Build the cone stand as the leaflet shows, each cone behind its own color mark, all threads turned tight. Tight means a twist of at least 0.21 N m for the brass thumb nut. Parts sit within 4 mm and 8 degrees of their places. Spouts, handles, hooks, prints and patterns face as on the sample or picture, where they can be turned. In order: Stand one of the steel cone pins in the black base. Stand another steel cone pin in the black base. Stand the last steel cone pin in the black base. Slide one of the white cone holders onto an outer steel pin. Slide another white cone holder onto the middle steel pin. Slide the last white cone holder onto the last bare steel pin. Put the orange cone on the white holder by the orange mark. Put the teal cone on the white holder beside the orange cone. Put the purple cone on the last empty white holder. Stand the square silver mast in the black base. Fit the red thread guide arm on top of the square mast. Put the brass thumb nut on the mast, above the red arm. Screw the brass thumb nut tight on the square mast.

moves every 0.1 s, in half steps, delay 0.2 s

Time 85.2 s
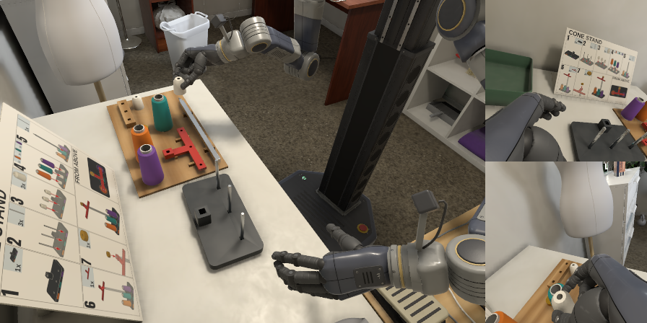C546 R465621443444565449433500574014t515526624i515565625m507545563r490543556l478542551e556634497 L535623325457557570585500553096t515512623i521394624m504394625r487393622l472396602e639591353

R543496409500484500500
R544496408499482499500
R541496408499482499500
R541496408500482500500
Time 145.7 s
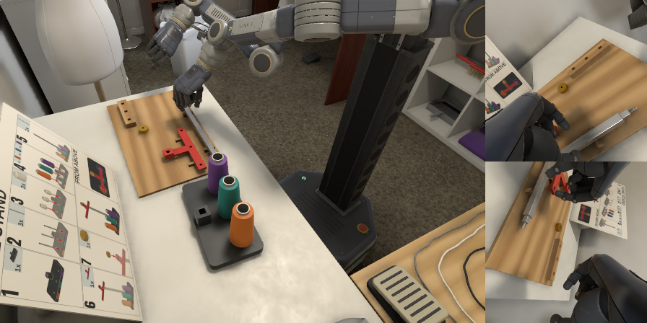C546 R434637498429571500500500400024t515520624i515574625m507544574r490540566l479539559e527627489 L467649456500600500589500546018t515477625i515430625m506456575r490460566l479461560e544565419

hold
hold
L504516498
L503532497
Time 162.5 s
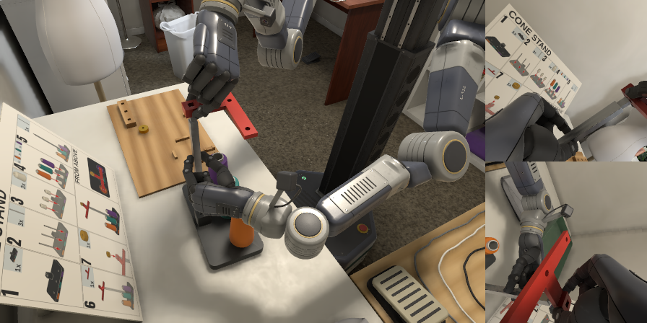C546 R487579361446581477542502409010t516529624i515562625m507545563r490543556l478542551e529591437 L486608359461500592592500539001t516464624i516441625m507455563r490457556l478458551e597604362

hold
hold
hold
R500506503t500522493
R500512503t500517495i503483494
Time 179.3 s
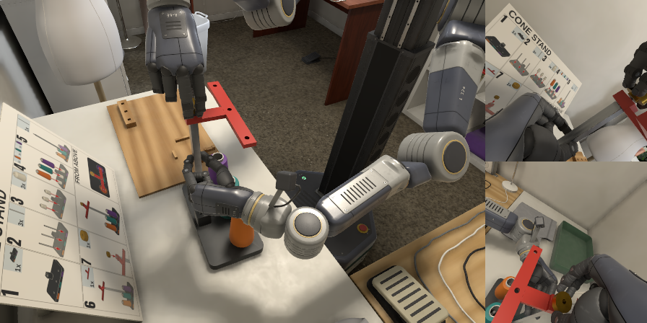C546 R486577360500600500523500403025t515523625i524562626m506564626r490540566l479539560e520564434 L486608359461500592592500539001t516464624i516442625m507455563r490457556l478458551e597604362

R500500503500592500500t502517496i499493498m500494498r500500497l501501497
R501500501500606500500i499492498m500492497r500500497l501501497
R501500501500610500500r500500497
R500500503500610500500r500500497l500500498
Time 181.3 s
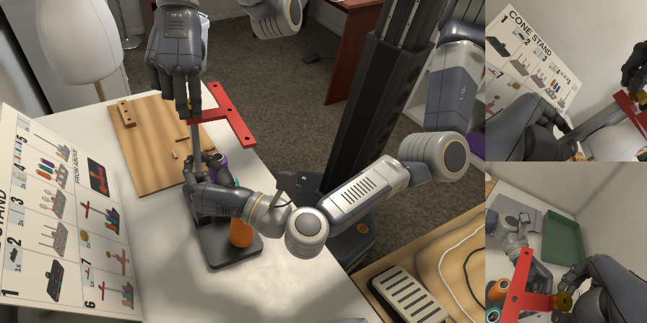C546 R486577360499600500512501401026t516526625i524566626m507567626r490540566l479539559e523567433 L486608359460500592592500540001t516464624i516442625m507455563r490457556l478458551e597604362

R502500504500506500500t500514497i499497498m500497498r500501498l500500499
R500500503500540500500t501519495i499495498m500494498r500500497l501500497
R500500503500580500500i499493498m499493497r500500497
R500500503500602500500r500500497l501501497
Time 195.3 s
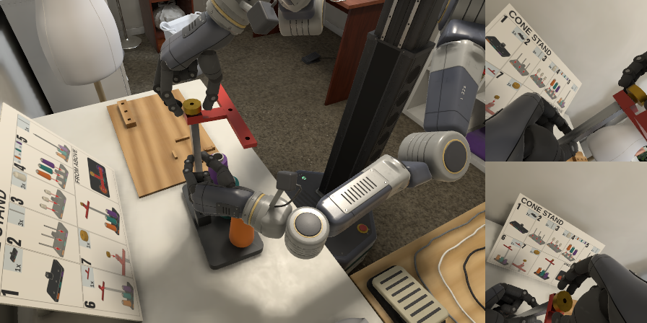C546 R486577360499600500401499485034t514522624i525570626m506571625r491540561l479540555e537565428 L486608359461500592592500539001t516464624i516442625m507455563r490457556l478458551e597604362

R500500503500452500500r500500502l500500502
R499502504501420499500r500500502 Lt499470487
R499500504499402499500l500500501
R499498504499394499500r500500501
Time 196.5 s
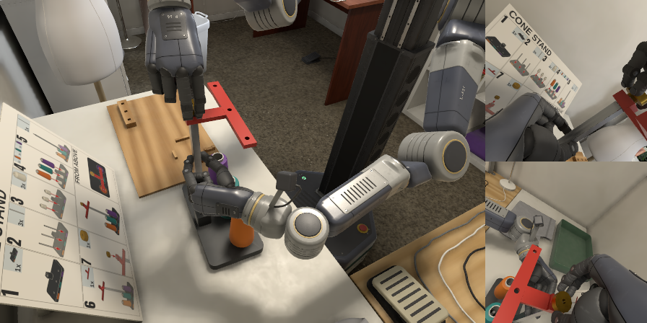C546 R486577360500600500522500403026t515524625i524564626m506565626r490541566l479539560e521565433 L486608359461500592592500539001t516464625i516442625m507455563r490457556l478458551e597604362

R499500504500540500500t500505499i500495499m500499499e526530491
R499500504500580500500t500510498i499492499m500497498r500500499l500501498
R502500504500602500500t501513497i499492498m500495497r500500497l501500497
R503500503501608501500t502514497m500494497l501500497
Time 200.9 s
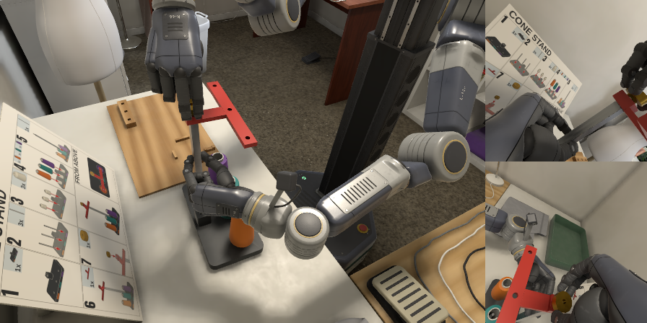C546 R486577360500600500518500402025t516525625i524565626m506565626r490540566l479539560e523567433 L486608359461500592592500539001t516464625i516442625m507455563r490457556l478458551e597604362

Rt499512497i499497498m500499498r500501498l500500498
Rt500516496i499494498m500496497r500500497
Rt499514497r500500497l501500497
Rm500494498r500500497
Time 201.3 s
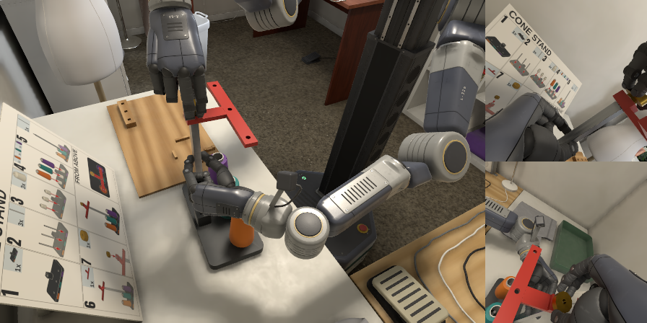C546 R486577360500600500522500402024t516526624i524564625m506565625r490540565l479539559e521565433 L486608359461500592592500539001t516464625i516442625m507455563r490457556l478458551e597604362

Ri499493498r500500497l501501498
Rr500500497l501500498
Rr500500497l500500498
R500498503500520500500t499514496m499493497l500500498e517510493
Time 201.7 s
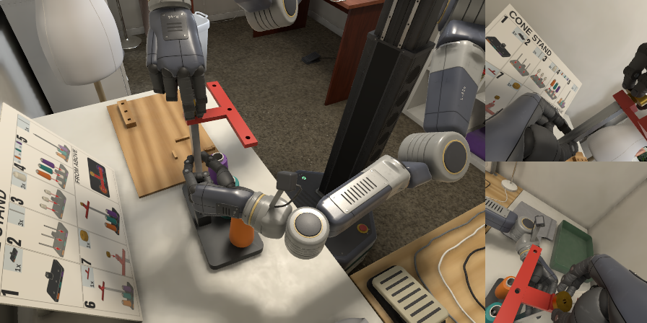C546 R486577360500600500522500402023t516527624i524563625m507565625r490540561l479540556e521565433 L486608359460500592592500540001t516464625i516442625m507455563r490457556l478458551e597604362

R500500503500560500500r500501497l500500498
R500500503500592500500t500514496l500501498
R500498503500606500500
R500498503500610500500
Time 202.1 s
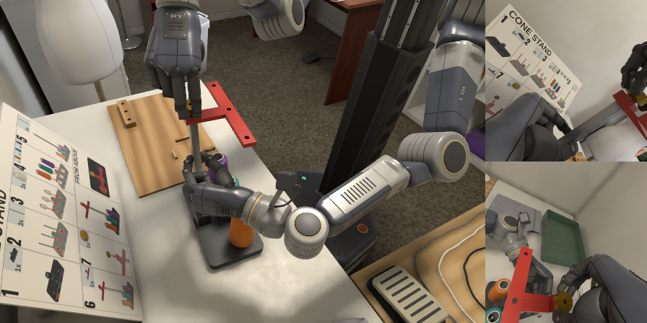C546 R486577360500600500492500400022t515527624i524563625m506565625r491540558l479540553e526569432 L486608359461500592592500539001t516464625i516442625m507455563r490457556l478458551e597604362

R500498503500610500500t502514496r499501499l500501499
R500498503500608500500
R500498503500606500500
R500498503499592501500t502509498i499495499m500495498r500501500
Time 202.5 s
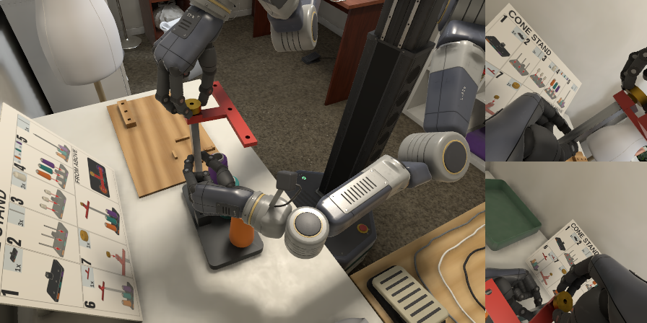C546 R486577360500600500422500438022t515527624i524563625m506565625r490541557l478541552e535575430 L486608359461500592592500539001t516464625i516442625m507455563r490457556l478458551e597604362

R500498503500552503500t500502500i500499500m500499500r501500500
R500498503500504500500t500499500i500501500m500501500
R499500504500454497500t500498500i500502500m500502500r500499500
R499500504501418499500t500497500i500503500m500503500
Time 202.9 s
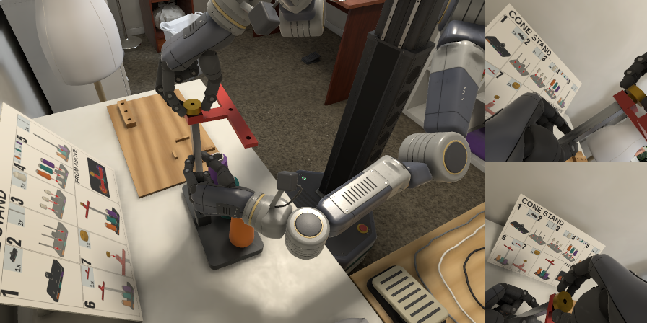C546 R486577360499600500401499485024t515526624i524564626m506566626r491542556l478542551e537566428 L486608359461500592592500539001t516464625i516442625m507455563r490457556l478458551e597604362

R499500504500400500500t500495500i500506500m500505500r499500501l500499501
R500500503500394500500t500497500i500506500r500499502l500500503
R499500504500392500500r500499506l500499504e472498507
R499500504500390500500t500505500i499495500m500496500r500499509l501498507 Le496494496
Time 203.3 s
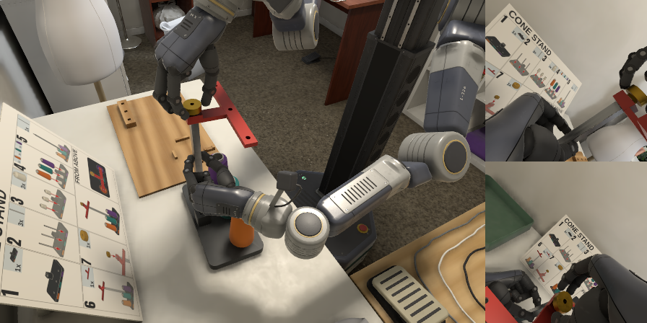C546 R486577360500600500422500438031t515523624i524568626m506570626r490541557l478541552e535575430 L486608359461500592592500539001t516464625i516442625m507455563r490457556l478458551e597604362

R500500503499390499500t500506500m500495500
R499498501499396499500i500494500m500495500
R500498503499432499500t500499500i500494500m500495500
Rt500499500i500494500m500495500
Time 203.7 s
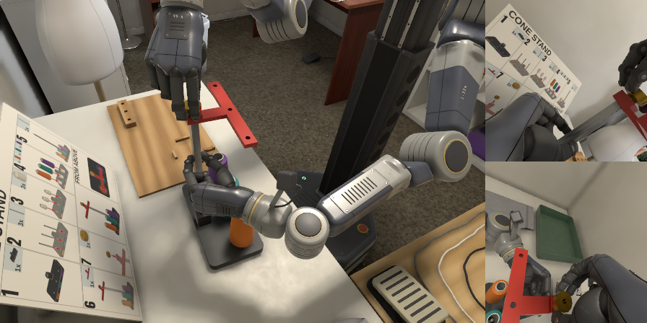C546 R486577360500600500502500400027t515525625i523566626m506568625r490540566l479539559e527571431 L486608359461500592592500539001t516464625i516442625m507455563r490457556l478458551e597604362

R502500504500496500500i500499500m500494500
R502500504500506500500t499503499i500497499m500499499
R500500503500540500500t499509498i499495498m500498498r500501499l500500499
R499500501501580501500t500513497i499493498m500496498r500500497l500500497
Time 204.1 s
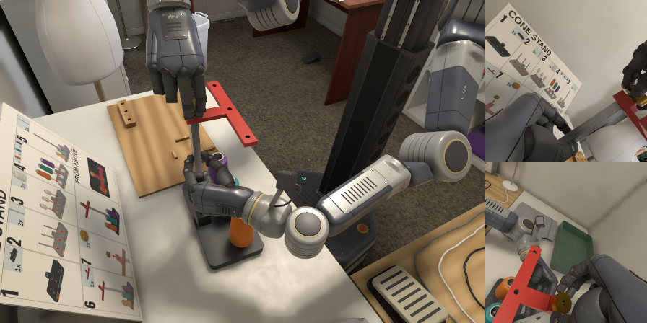C546 R486577360500600500522500402025t516523625i524563626m506563626r490540566l479539560e522564433 L486608359461500592592500539001t516464625i516442625m507455563r490457556l478458551e597604362

R500500503501602501500m500495498l501500497 Lt498470486i506529485
R502500504500608500500t503512498m500494498r500500497
R500498503500610500500t503513497i499493498m500493497r500500497l501501497
R500500503500610500500t503515497i498492498m500492497r500500497
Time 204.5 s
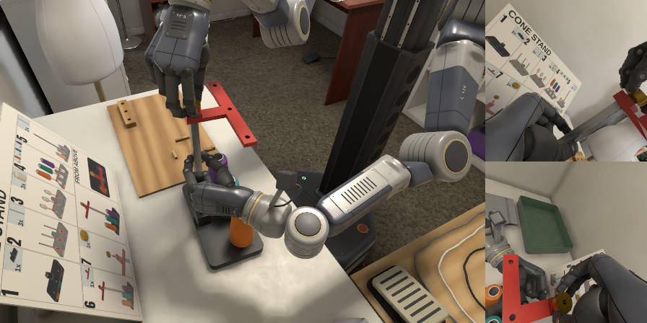C546 R486577360500600501463500407023t514525624i524562626m506564625r490540563l479539557e529573431 L486608359461500592592500539001t516464625i516442625m507455563r490457556l478458551e597604362

R501500501500608500500r500500497l500500498
R501498501500604500500t503513497i498493498m499493498l500500498
R500498503500572500500t501506499i500497499m500497499r500500499l500500499
Rt500499500i501500500m500500499r500500501l500500501
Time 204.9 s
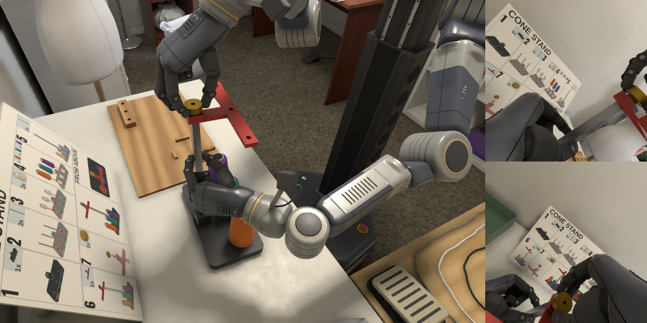C546 R486577360500600500407500464023t514526624i524562626m507564625r490540560l479540554e536573429 L486608359461500592592500539001t516464625i516442625m507455563r490457556l478458551e597604362

R502500504500478500500t500498500i500501500m500502500
R500500503501434499500t500497500i500503500m500502500e501546508
R500500503501408499500t500496500i500503500m500503500r500500501
R499500504500396500500t500496500i500509499m500506500r500500502l500500502
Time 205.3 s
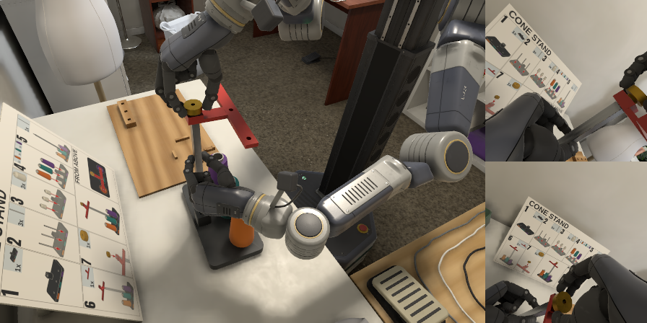C546 R486577360500600500404500471027t515524624i524564626m506566625r491540561l479540554e537568428 L486608359461500592592500539001t516464625i516442625m507455563r490457556l478458551e597604362

R499500504500392500500t500499500i499507500l501499502
R497500503500390500500i499505500r500500502l501499503
R499498504500390500500t501507500i499494500m500494500r499501504l500500504
R499500504500390500500m500494500
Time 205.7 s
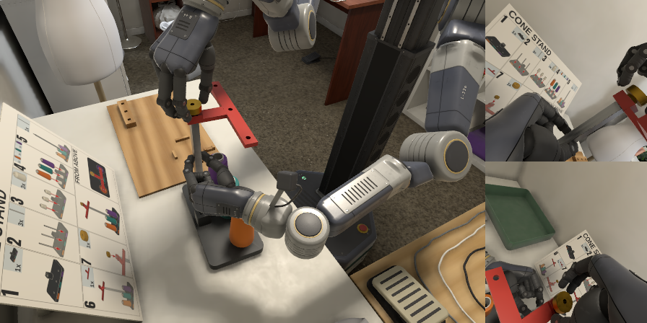C546 R486577360500600501444501417036t514520624i524571626m506571626r491540562l479539556e534575430 L486608359461500592592500539001t516464625i516442625m507455563r490457556l478458551e597604362

R500498503499410499500t500506500i500493500m500494500
R500498503499454499500t500499500i500494500m500494500
Rt499499500i500493500m500497500
Rt499505499i500498499m500499499
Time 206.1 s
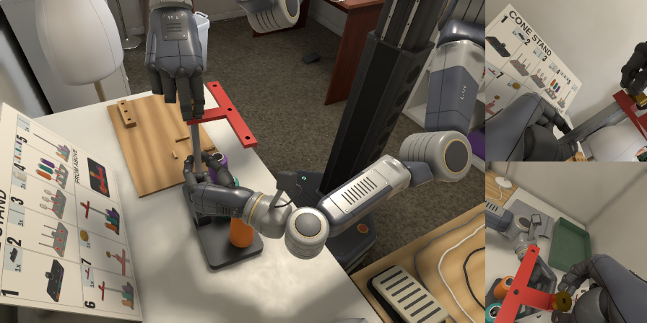C546 R486577360500600501517501402026t516525625i523566626m506566626r490541566l478539560e522565433 L486608359461500592592500539001t516464625i516442625m507455563r490457556l478458551e597604362

R502500504500522500500t500513497i500497498m500498498r500500498l501500498
R500500503500562500500t501518496i499495498m500495498r500500497e543546487
R500500503500594500500t501517496i499493498m500493498l501500497
R503498503500606500500m499492497r500500497
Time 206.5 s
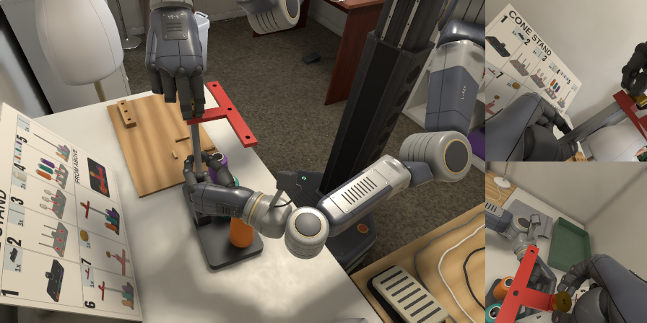C546 R486577360500600500516500401024t515525625i524563626m506565625r490541566l479539559e522566433 L486608359461500592592500539001t516464625i516442625m507455563r490457556l478458551e597604362

R501498501500610500500t503515496i498492498r500500497l501500497
R499500501500610500500r500500497
R499500501501610501500r500500497l500500498
R500498503501608501500r500501497l500500498
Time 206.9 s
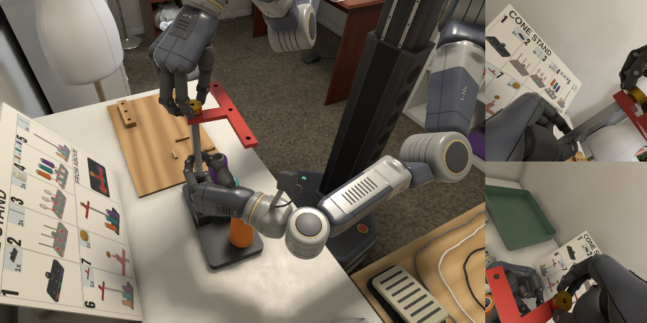C546 R486577360501600500436500423022t514527624i524563626m506565625r490540561l479539556e534575430 L486608359461500592592500539001t516464624i516442625m507455563r490457556l478458551e597604362

R500498503500592503500t502510498i499495499m500495499r500500499
R500498503500552503500t500502500i500499500m500499500r500500501l501500501
R499498504500516500500t500499500i500501500m500501500
Rt500498500i500502500m500502500
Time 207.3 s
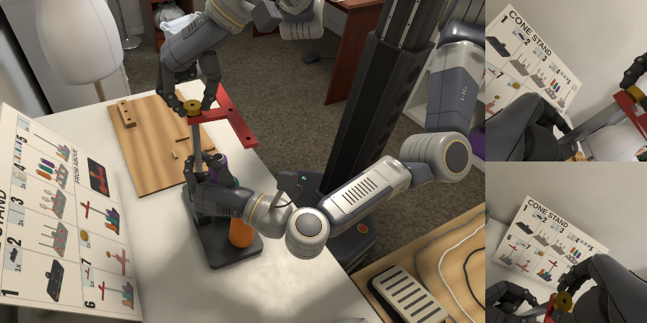C546 R486577360500600500402500479023t515527624i523564626m506565625r490541559l479540553e537567428 L486608359461500592592500539001t516464625i516442625m507455563r490457556l478458551e597604362

Rt501497500i500503500m500503500
Rt501495500i500507500m500505500r500500501l500500501
Rt501497499r500500502l500500502
Ri500504499r500501503
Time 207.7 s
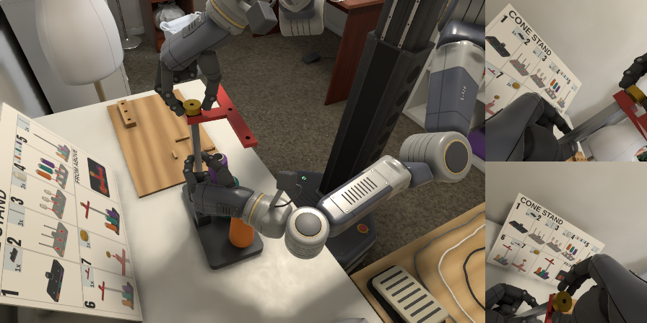C546 R486577360500600500401500486029t515524625i524567626m506568626r490540560l479539555e537565428 L486608359461500592592500539001t516464625i516442625m507455563r490457556l478458551e597604362

Rm501501499r500501503l500500502
R500500503500488500500r500500502l500500502
R500500503500452500500t500500501r500500502
R502502504500418500500l500500502
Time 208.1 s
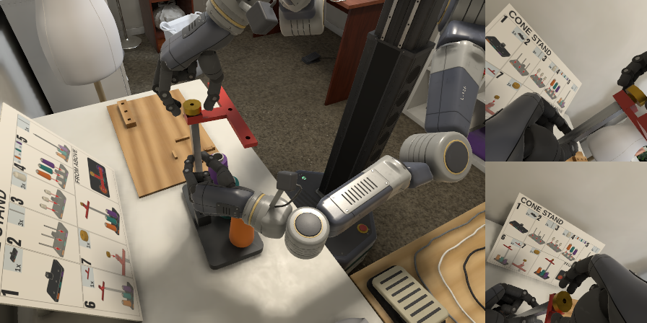C546 R486577360500600500401500485036t515521624i524572625m506572625r490541564l479539557e537565428 L486608359461500592592500539001t516464625i516442625m507455563r490457556l478458551e597604362

R499500504500402500500r500499501
R499498504500394500500r500499501
R499498504500390500500e468496509
R500500503500390500500t500504499i500497500m500497500
